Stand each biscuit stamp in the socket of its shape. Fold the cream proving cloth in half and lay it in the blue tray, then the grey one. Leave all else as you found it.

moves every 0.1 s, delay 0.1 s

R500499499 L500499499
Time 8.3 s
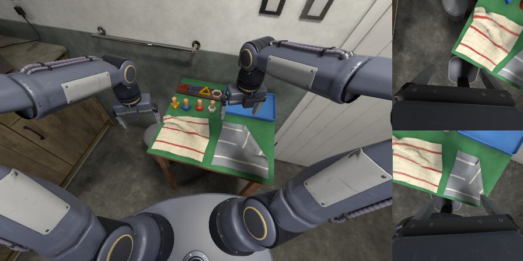C557 R536616343500600500599500515110e569533276 L448624339500600500599500515110e422535272

B502500495
B506501484
B512503468
B517504453
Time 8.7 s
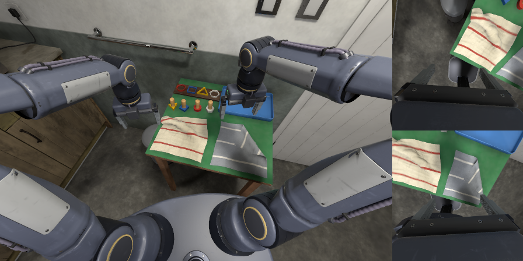C557 R535616343500600500599500515110e569533277 L448624340500600500599500515110e422535271

B521504442
B525505433
B526505429
B525505431
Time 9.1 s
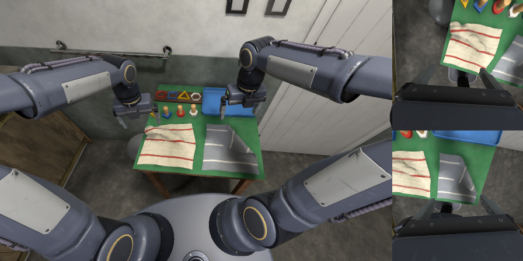C557 R536616343500600500599500515110e569533277 L448624340500600500599500515110e422535269

B524504434
B520504444
B516503454
B511502469
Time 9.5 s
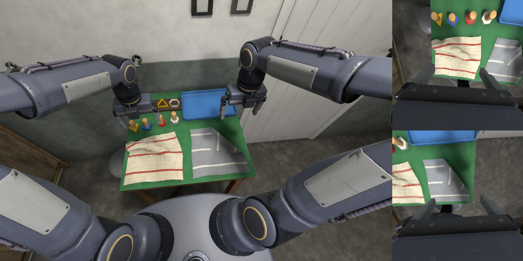C557 R536616343500600500599500515110e569533276 L448624339500600500599500515110e422535270

B506501485
hold
hold
L494504503502501500460 B500500500
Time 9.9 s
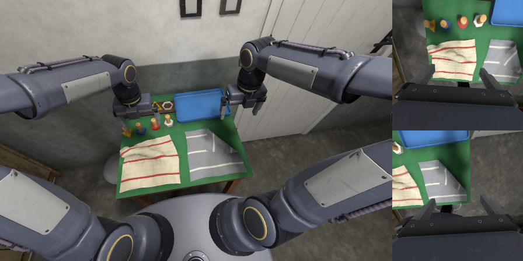C557 R536616343500600500599500515110e569533276 L448624339500600500599500515110e422535272

L487511509503503500460
L478519515505505500460
L472525519507507500500
L467528522509508500460
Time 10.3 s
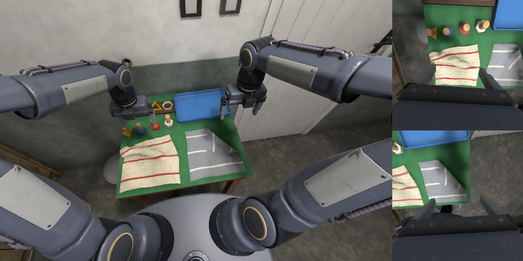C557 R536616343500600500599500515110e569533276 L441630344500600505600499509099e421536274

L466529523510509500460
L464530525510509500470
L465529525509509500500
L467527524509508500500
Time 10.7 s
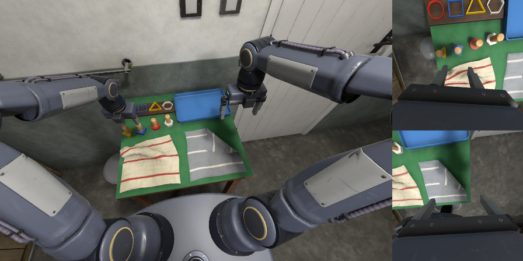C557 R536616343500600500599500515110e569533276 L427643355502598518600499496047e417540280

L470525521509507500500
L478518515507505501500
L486512509505504501500
L494505504
